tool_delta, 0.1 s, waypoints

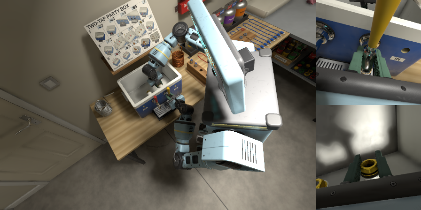R -139 933 672, 19 97 12, 81 -23 54, 30. L -66 916 558, -53 36 77, 82 0 57, 23. Base. Camera 1079, -14 87 46, 99 16 0

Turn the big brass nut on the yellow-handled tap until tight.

R500503498467501501470 L500501500498500500477 B500500500
